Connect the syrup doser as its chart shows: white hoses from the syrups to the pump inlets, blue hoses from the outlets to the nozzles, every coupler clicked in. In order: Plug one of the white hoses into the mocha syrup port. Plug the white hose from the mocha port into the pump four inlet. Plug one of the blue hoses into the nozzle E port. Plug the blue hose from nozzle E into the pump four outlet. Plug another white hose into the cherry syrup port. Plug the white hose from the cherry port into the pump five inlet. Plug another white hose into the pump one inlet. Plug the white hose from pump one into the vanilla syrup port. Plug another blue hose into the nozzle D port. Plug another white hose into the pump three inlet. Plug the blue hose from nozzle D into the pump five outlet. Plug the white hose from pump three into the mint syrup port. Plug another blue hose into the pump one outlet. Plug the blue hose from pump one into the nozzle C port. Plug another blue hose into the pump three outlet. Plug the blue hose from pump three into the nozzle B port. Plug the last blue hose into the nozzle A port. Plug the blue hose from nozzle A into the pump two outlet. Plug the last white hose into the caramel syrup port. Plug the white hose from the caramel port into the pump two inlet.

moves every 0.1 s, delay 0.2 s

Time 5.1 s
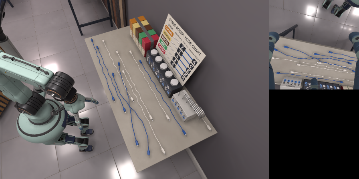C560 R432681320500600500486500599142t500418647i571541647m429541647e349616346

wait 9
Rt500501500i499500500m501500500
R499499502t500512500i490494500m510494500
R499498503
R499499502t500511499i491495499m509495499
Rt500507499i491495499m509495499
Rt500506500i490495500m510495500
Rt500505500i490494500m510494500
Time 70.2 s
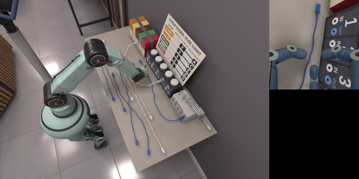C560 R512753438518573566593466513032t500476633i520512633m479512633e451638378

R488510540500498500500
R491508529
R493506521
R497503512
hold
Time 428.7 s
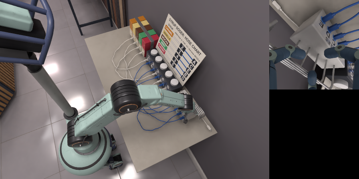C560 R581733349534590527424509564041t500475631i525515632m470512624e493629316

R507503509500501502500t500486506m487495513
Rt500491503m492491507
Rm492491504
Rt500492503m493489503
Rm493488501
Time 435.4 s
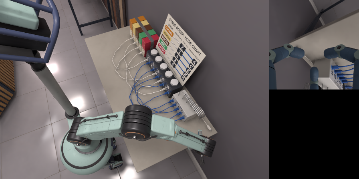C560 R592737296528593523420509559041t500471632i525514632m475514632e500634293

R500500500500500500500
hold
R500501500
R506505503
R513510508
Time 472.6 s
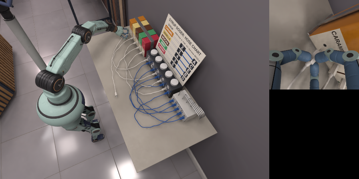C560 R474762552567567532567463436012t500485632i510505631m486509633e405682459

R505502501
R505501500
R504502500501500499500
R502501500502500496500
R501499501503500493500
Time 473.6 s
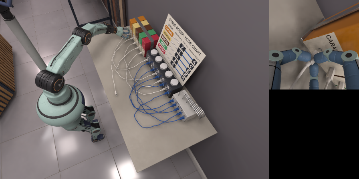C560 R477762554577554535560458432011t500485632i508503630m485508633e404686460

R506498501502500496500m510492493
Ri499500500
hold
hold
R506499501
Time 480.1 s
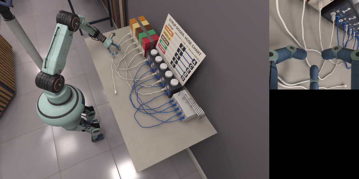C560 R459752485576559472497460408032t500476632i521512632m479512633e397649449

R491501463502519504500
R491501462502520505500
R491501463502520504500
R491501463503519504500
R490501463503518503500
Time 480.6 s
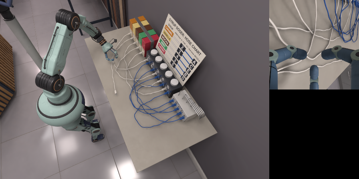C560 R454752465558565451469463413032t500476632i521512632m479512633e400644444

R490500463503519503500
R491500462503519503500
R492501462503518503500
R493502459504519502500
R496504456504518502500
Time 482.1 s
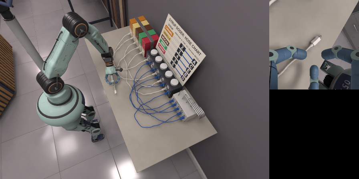C560 R453760407514576437424467444032t500476632i521512632m479512633e419633420

hold
R502504493
R505507485499500499500
R506510479
R506512477499499500500
R505515480
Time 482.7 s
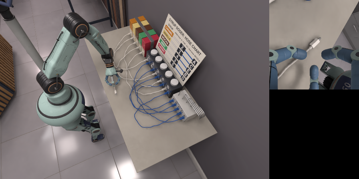C560 R454761404515575436424467444032t500476632i521512632m479512633e421634419

R504517486
R502515493
R500513498
R500508500
R500504500t500506500i495497500m505497500
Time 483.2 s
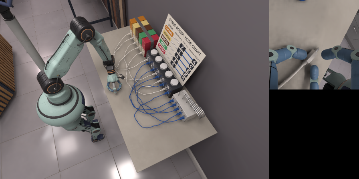C560 R457769396515575435425467443032t500476632i521512632m479512633e427639418

Rt500512501i490494500m510493500
R500504499i490494500
R500504499t500499500i499499499m500498499
Rt500498498i499500497m500497497
Rt500499498i499499497m502496496
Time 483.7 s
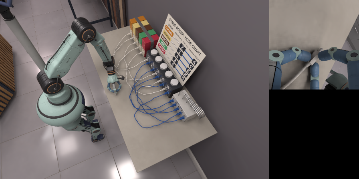C560 R457771396516575436424468443015t500486633i513508633m487510633e428641419

Rm501497498
Rt500502500i497498499m503496499
R500500500
R500495500
R500489500t500503499i498499500m503495498
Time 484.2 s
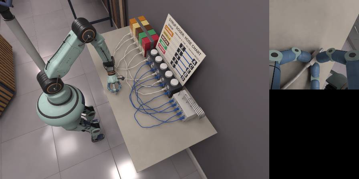C560 R457771396516575436424467443013t500485631i511506630m487510631e428641419

R500483500t500503499i500500501m501496499
R500479500t500502500i501501502m500497500
R500479500t500502499
R500481500
R500489500
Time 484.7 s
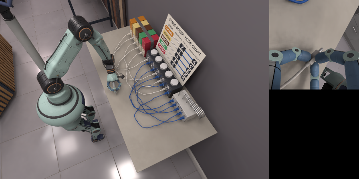C560 R457764396516575436425467443012t500484632i510505630m487509632e425635416

R500496500
hold
hold
R508497507500498500500m502498498
R517494515500496500500i500500499
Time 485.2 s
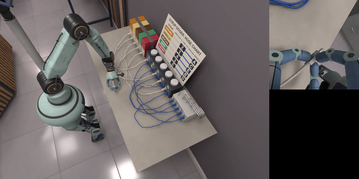C560 R457759396516575436425467443013t500484632i511506631m486508633e422632414

R522492520499490500500t500503498i499499499m504497497
R522491521499485499500m504496498
R519491520499482499500
R516493517499482499500
R515494515499482499500
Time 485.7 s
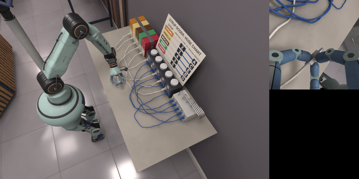C560 R466755405527574438435467432012t500485632i510506630m487509633e421632416

R515495514500481500500
R515495514500481500500
R515495513500481499500t500504498i499500500
R515496513500481499500
R516496513500482498500
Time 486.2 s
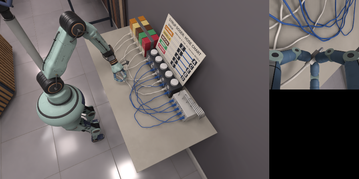C560 R475752413546573450462466414012t500485632i510505630m487509633e418630416

R516496513501482497500t500503498
R516497513503482497500t500504498i499499500m504495497
R515498512505483496500i499499499m505495496
R514499511507483495500t500505497i498498498m506494495
R513499511509484496500t500506497i497498498
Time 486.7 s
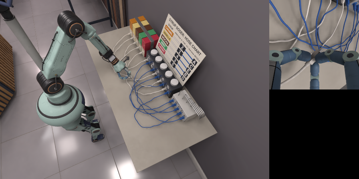C560 R484751421563572471491469405011t500485633i509505630m487509633e417627414

R514499510509484496500t500506496m507493494
R515500510509484497500t500507496
R515500510510484497500i499499500
R515500510510484498500
R515500510510484498500m508492493
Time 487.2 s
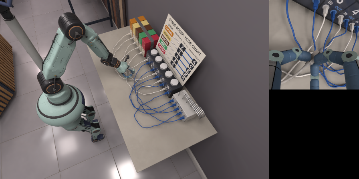C560 R492750428572570502519484403010t500485633i507504629m487509633e420626408

R516501510510484499500
R516501510510484499500
R516501510511484500500
R517501510511484501500
R518503511511485501500
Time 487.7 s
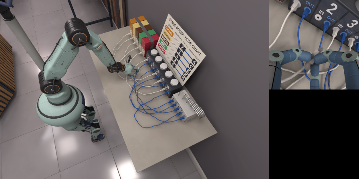C560 R500751436567565535546500411010t500485633i507504629m487509633e427629401

R519504512512485502500t500507495i500499501m507491493
R522506514513487503500
R526509516514489504500
R528516517511493504500
R527521516507497502500
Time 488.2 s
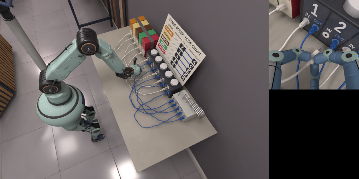C560 R509753444552557564567520428010t500485633i507504629m487509633e438637394

R522520512
R515515508501500500500i496498498m509493493
R508508504t500506496i498499499m508494494
Rt500506497i499500500m507495496
hold
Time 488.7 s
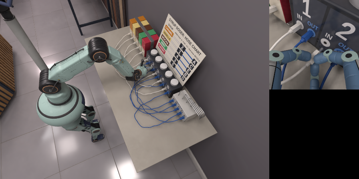C560 R520762451546554571569528433010t500485633i507504629m487509633e449652395

Ri499499500m507494495
Ri498499500m508493495
R502500502501501499500t500506496m508493494
R503499504501502499500t500507496i498498499m509493494
R504498505501503499500i497498498m509493493
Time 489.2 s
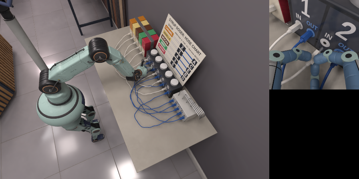C560 R520762451547553571569528433009t500486633i507504629m487509634e449653396

R504498505501503499500t500508495i496498498m510492492
R503499503t500509494i495497497m511491491
Rt500508495i497498499m510492493
Rt500507495i498499500m509493493
hold
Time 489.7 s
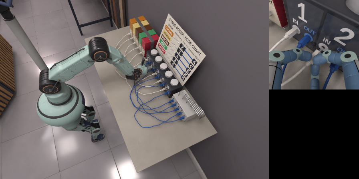C560 R522761453550552569566528431008t500486634i505503628m488509634e449654397

Rm509492493
R500500500500500501500
R500500501499500502500
R501501501
R503503502
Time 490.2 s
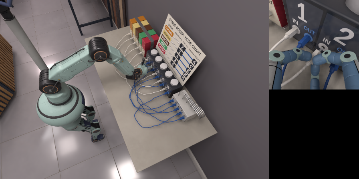C560 R522761453550552569566529431007t500486634i505503628m488509634e449654397

R504504502
R504502502
R502500501502503497500
R502498499503506494500
R502497499503507492500t500509495i498499500m511492492
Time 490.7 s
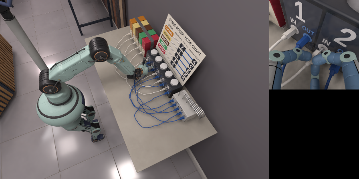C560 R523762454550553569566529430007t500486634i504502627m488509634e449655398

R503497499504507492500t500509494i497498499m512491491
R504497500504506493500
R505498500503506493500t500510494
R506498500502505494500
R506499501501503496500t500509494
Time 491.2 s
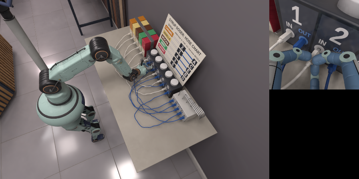C560 R524761453564541565561525425007t500486634i504502628m487509634e449656400

Ri498499499m512491491
R503499501501501499500t500509494
Ri499499500m511492492
hold
hold
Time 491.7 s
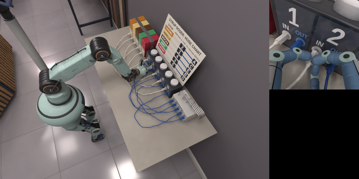C560 R525760453568537563559524423007t500485634i504502628m487509635e449658402

Rt500506496i502501501m508494494
R502500501t500501497i507504503m502497496
Rt500497498i511506504m498499498
R500500500t500497499
R496501500500500498500m498499499
R492503500500501496500t500499500m498500499
R491504499501501496500
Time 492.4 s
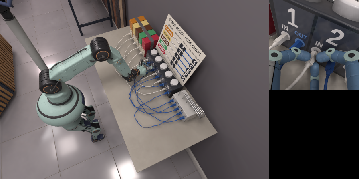C560 R526760453568537563558524422016t500483632i513507632m486509633e449658402

R493503499501500497500t500501500i496498500
R497501499500500498500m499500500
Rm499500501
R501499501t500503498i497498497m504498498
R502499501t500511493i488493490m514493491
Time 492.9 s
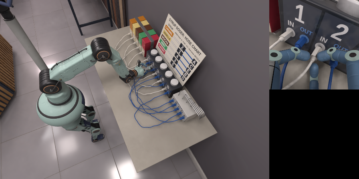C560 R522761452571533563559521422017t500483633i512507632m484509632e450659403

R504499500t500505501i499499501m504498501
R505499500t500502502i503502503m501499503
R508498502t500502499i497499500m505498498
R512499505t500510493i486492489m514492489
R514499506t500514490i480489482m519489483
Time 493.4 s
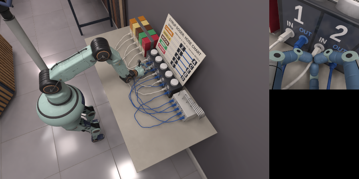C560 R523761452571533563559521422007t500488631i509505631m489507631e450659403

R514499506t500514492i482490485m518490486
R512499504i483490485
R513499504
R513500506
R512502507
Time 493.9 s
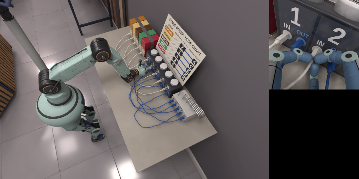C560 R525761453571533563559521422007t500488630i508505630m488506630e450660403

R511502508
R510503507
R506502504
R501501501
R497501500
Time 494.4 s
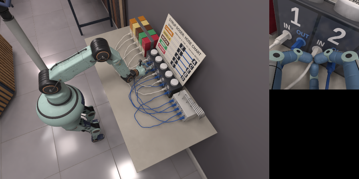C560 R525761453571533563559521422007t500488630i508505630m488507630e450660403

R495501499i484490486
Rt500512492i485491488m517490487
Rt500510493i490494493m514491489
Rt500508495i493496497m511493492
Rt500507496i495497498m508494494
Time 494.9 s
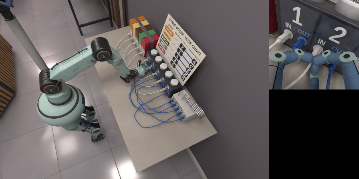C560 R524761453571532563559521422002t500489632i504503628m490507632e450659403

Rt500505497i496498499m507495495
Rt500501497i501500500m503497496
Rt500493499i510505502m495502498
R498495496t500487501i516509503m490505500
R496489490t500487502m488506501
R490482486t500492501m492504502
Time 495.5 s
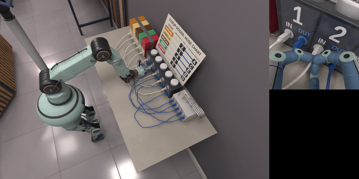C560 R523761452571533563559521422004t500488631i506503630m490506631e450659403

R482477484
R472471485t500500499
R465469486t500497500i504502500m497502500
R460468488t500490503i513508507m487508507
R459469489t500486507m488507507
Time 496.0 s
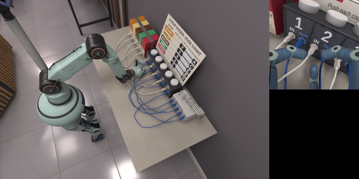C560 R515751445571533562559521422031t500476633i520512633m479512633e445648398

R462473491t500490506i509506506
R466476492i504502502
R475482494t500498502
R483487496t500500501
R491493498
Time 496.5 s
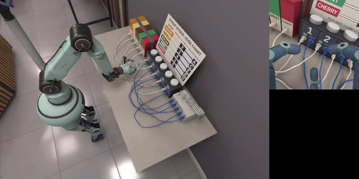C560 R495735439571533562559521422059t500463639i533519640m467519640e431630394

Rt500500499
Rt500499500
hold
R501500499t500502499i495497493m505497493
R508503496t500511493i489494493m510494493
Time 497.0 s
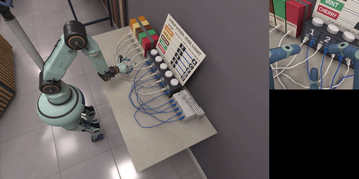C560 R490732437571533562559521422060t500462640i533519640m467519640e427626393

R517508491500499501500t500512493i490494494m510494494
R526513486499498503500i491495498m509495498
R532515482498497504500
R536517480498495505500t500502499i495497499m505497499
R538517479498495506500t500502500
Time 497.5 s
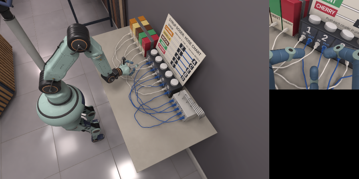C560 R497735434569534563560522423037t500473634i523513633m477513633e432629390

R539518479497495506500t500503500i498499500m502499500
R539519481497495506500t500505500
R534519486497496505500t500505499i498499499m502499499
R529518491498497504500t500502500i499500500m500500499
R521515497m499500500
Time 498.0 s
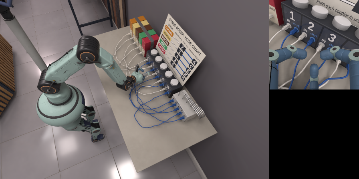C560 R517745424559543568565525428027t500477633i518510633m482510633e442639381

R514512501i501500500
R506506502500500500500m500500501
R502502501
hold
hold
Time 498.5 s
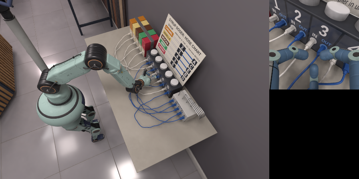C560 R527752423555547569566526430025t500479633i518510632m482510632e449648379

R502503505501502498500
R505507511502504495500
R507511517503507491500
R508512519504510489500
R506513518504509491500
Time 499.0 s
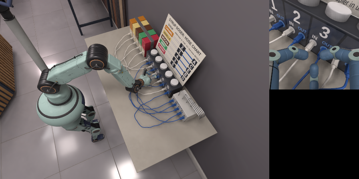C560 R529754426560542568564524428025t500479633i518510632m483510633e450650381

R505514516503505495500m500501500
R503513513501502497500
R501510510
R500506508m495499503
Rt500505500i491495501m499496503
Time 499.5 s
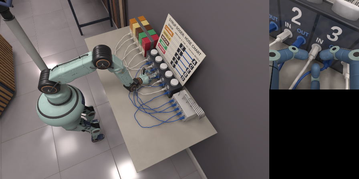C560 R531760433571533562559521422023t500479633i518510632m487512630e453659389

hold
Rt500505499i496498500m500496502
Rt500505500i497498499m501496502
Rt500504500i499500499m501496502
Rt500504500m501497502
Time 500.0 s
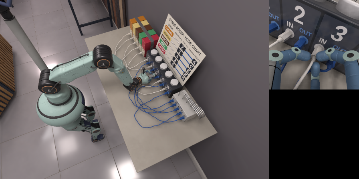C560 R531761434571532562559520422013t500484633i512506633m489509631e454660390

Rt500503497i494497496m502496498
Rt500504497i492496495m504496497
R502501502i491495495m504495496
Rt500503498i490495495m505495496
R502501502t500504498i490495494m506495496
Rt500505497i489495493m507495495
R503501503i489494493
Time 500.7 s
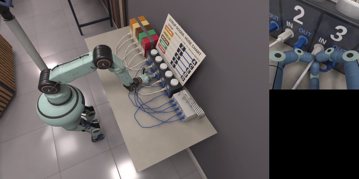C560 R531761434571532562559521422007t500489632i510505633m490506631e454660390

Rt500506496m508494494
hold
Rt500505497
Ri489495493m508495495
R503500503
R503500502
R505499503i490495494
R509500504m507495495
R512500506
R513500507
R513499507t500507496i491495495m510495494
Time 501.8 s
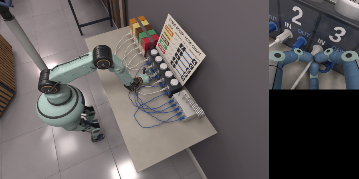C560 R532761434571533562559521422007t500488632i509504631m489506632e454661390

R514499506t500509495i488494493m513494492
R514500507t500511494i486493491m516492490
R513501508t500512493i485492489m517492488
R512503509t500513492i484492488m518491487
R511503509i484491488
R508503508m519491487
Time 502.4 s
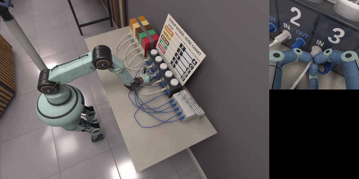C560 R533760434571533562559521422007t500487631i508504630m488505631e454661390

R504502504t500514492
R500501502
R497501501t500513492m518491487
R496502500t500511493i486492489m517491488
Rt500509493i487493491m515492489
